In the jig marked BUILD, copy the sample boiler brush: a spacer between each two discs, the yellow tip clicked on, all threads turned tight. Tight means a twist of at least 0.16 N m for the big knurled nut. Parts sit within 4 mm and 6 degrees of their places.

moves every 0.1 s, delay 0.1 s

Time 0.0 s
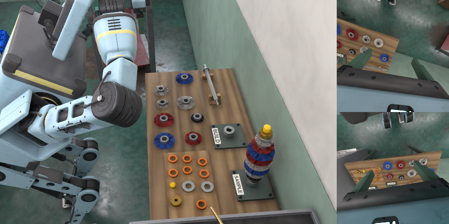C545 R458668469500600500484500599110e466639397 L469673550500600500484500599110e424645606

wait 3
R500501500e500498499 L500501500e500498501
Re500497498 Le499496501
Re500496498 Le499495501
Re501495498 Le499495502
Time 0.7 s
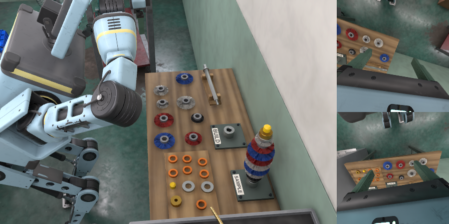C545 R458668469501600500484500599110e466638397 L469673550500600500484500599110e424644607

Re501494498 Le499494502
Re500493498 L500501500e498493502
Re500493498 Le498492502
Re501492497 Le498491502
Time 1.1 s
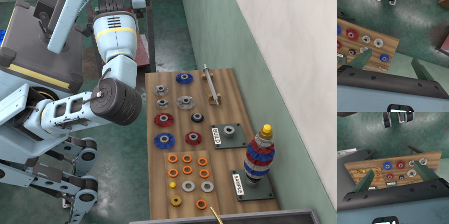C545 R458668469501600500484500599110e466635396 L469673550501600500484500599110e423641607

Re501491497 Le498490503
Re501490497 L500501500e498489503
R501501500e500489497 Le499489502
Re500489497 Le499489502
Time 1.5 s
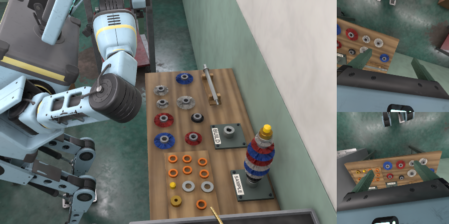C545 R458668469500600500484500599110e467631395 L469673550500600500484500599110e422636608

R500501500e501489498 Le499488502
Re500488498 Le498487502
R500501500e500489498 L500501500e498487502
Re500489498 Le499488501
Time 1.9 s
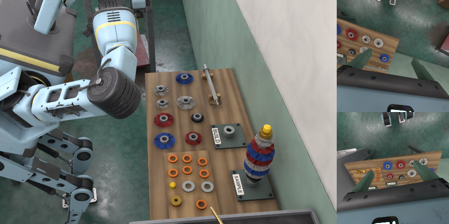C545 R458668469500600500484500599110e467626394 L469674550500600500484500599110e422631609

Re500489498 Le499488501
Re500488498 Le499487501
Re499487498 Le498486501
Re499487499 Le498485500
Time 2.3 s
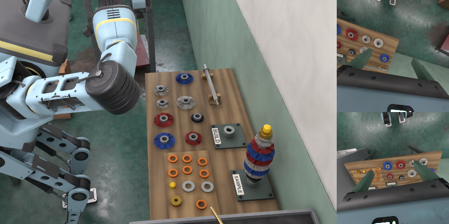C545 R458668469500600500483500599110e467620393 L469673550500600500484500599110e421625610

Re498487499 L500501500e498485500
Re497486499 Le498484499
R500501500e497487499 L500501500e498485498
Re497488500 Le498486498
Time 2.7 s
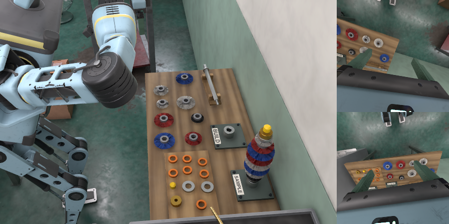C545 R458668469500600500483500599110e466615393 L469674550500600500484500599110e420618609

Re497488500 Le498487498
R500499500e495486499 Le497487497
Re494485500 Le497484496
Re493485500 Le496482495
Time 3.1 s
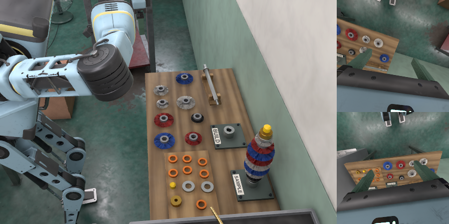C545 R458668469500600500483500599110e464609392 L469673550500600500484500599110e419612608

Re492486501 L499500500e496484494
Re491486501 Le496485494
R500500500e492489501 Le496488494
Re494493501
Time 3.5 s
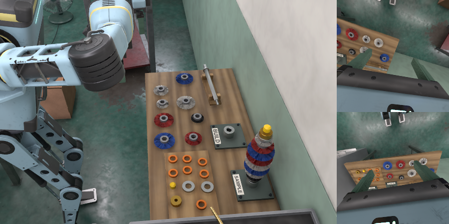C545 R458668469500600500483500599110e460603393 L469674550500600500484500599110e417606605

R500498500 L500498500
Re496494501 Le498494497
L500498500
R501495500
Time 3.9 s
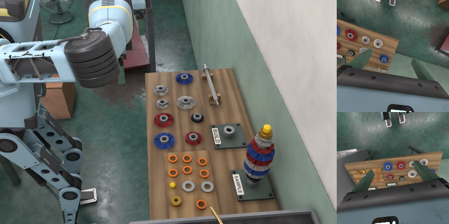C545 R458667469500600501483499599110e458601393 L469673550501600500484500599110e416603604

Re499499501 Le500500499
R500498500
R500498501500500499500 L501497500
hold
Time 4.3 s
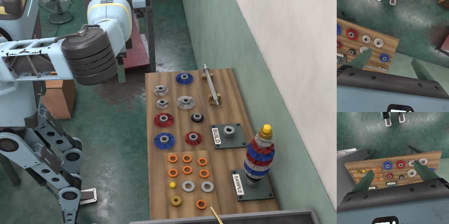C545 R458668469500600500483500599110e458600393 L469673550500600500484500599110e416603604

hold
R504498495
R509499489
R517499480
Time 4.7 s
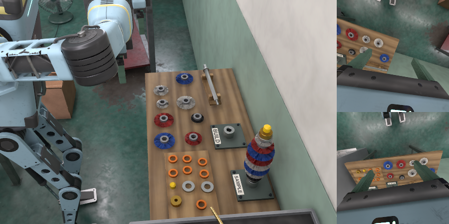C545 R460668467500600500483500599110e458601391 L469673550500600500484500599110e416603604

R525499471
R530499464
R533500462
R534500461e486504475
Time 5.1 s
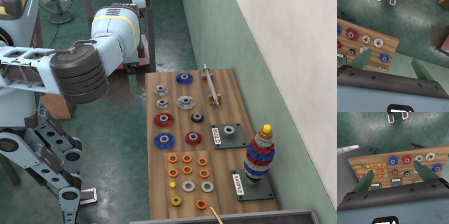C545 R472668453500600501483499599110e453604379 L469673550500600500484500599110e416603604

R533499461
R533498461
R533500461
R534500461
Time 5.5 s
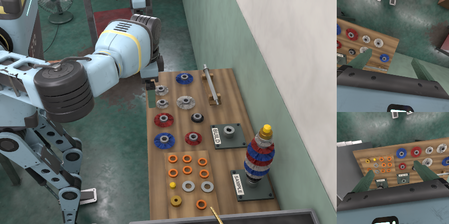C545 R486668436500600501483499599110e447606370 L469673550500600500484500599110e416603604

R534499461
R533499462e495501494
R533499462
R531499464
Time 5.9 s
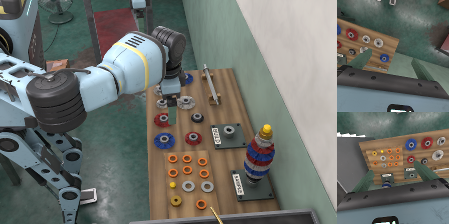C545 R501667420501600501483499599110e445608367 L469673550500600500484500599110e416603604

R527501468
R520499477
R512499486
R506500494499500500500
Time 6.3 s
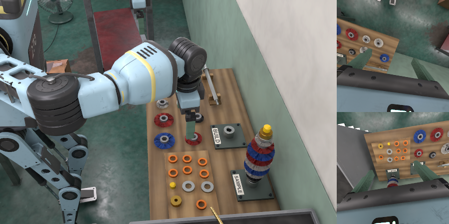C545 R510667409501600501483499599110e445609367 L469673550500600500484500599110e416603604

hold
hold
hold
B504500497
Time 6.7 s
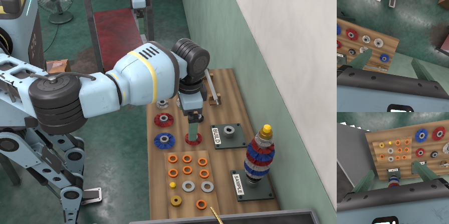C545 R510668409500600500483500599110e446609367 L469673550500600500484500599110e416603604

B516500487
B532499474
B546498464
B551498460
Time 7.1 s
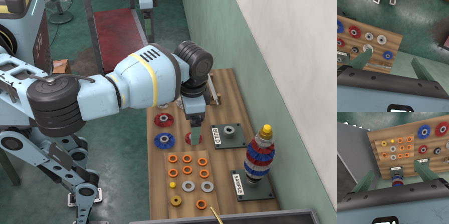C545 R516667401501600500490500600110e449609364 L484673545501600500490500600110e436603601

B548498462
B537498470
B520499483
R495497500
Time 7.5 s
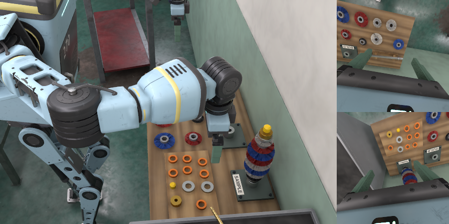C545 R527668389500600500499500600110e455609358 L508673535500600500499500600110e463603596

hold
hold
hold
hold
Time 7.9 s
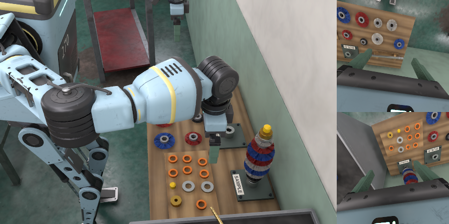C545 R525667390501600500499500600110e454609359 L506673536500600500499500600110e462603597

hold
hold
hold
R500500500 L501503500499497500460
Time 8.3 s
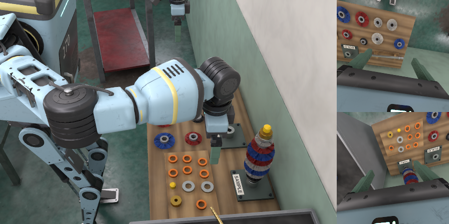C545 R525667390501600500499500600110e454609359 L506673536500600500499500600110e462603597

L504508499498493500460
L508514498496487500460
L511519497494481499460
L513525497493476498500
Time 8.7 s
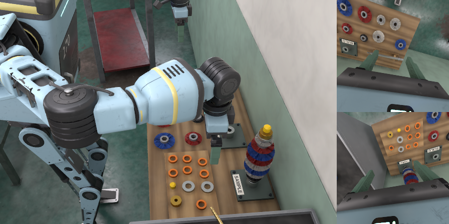C545 R525667389501600500499500600110e455609359 L509679535501600495481505598062e463606597

L515527496492474497500
L516529496492472496500
L517528497492472496500e501513501
L517528497493472495500
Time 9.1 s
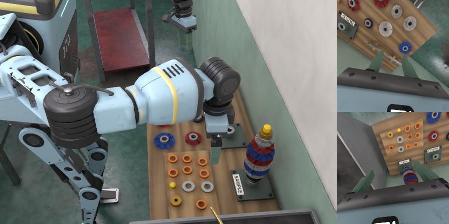C545 R525667390501600500499500600110e455609359 L516691533510598485445518581050e464613597

L517528497493472494500
L517529498494472493500
L517528498495472492500
L517528498496472492500
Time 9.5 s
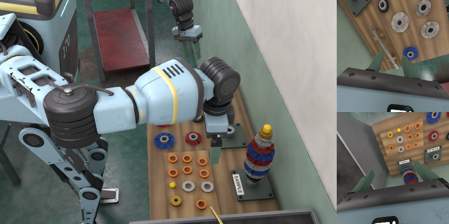C545 R525667390501600500499500600110e455609359 L523703532526595484419531550050e465620596

L517528499496472492500
L517528500497471491500
L517527500498472491500
L516525501499474492500
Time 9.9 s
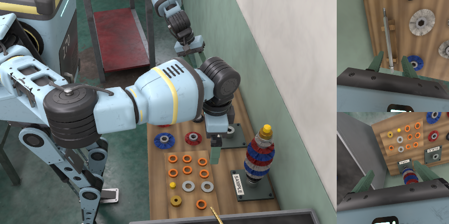C545 R525667390501600500499500600110e455609359 L531715532542590495410543512050e468630590

L513521501499478493500
L509514500500484495500
L505509500500490497500
L502504501500495498500
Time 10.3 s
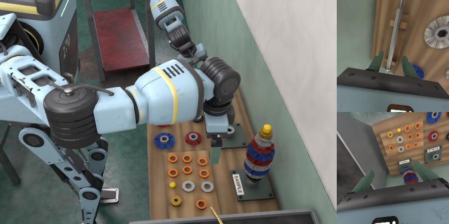C545 R525667389501600500499500600110e455609359 L535722532549587505414549490050e470637585

hold
hold
L500500500
L501501500500500500478
L503505501
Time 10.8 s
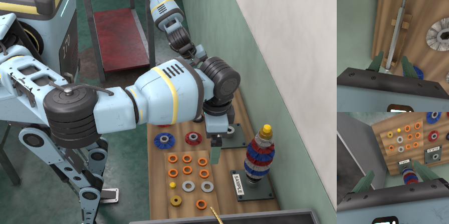C545 R525667389501600500499500600110e455609359 L535722533550587506414550489049e470638584

L507511502e503503493
L511518503
L514522504
L512522504
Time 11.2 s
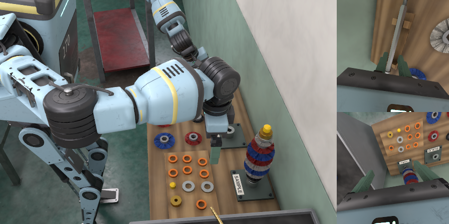C545 R525667389501600500499500600110e455609359 L539728534550587506414550489028e471641581

L510517502
L508513501
L506511501500500500471
hold
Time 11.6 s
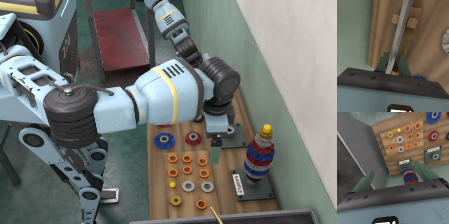C545 R525667390501600500499500600110e455609359 L543735535550587506414550489027e472645577

L501502500
hold
R500501500500500500460 L500500500
R498504501500503501460 L500494500
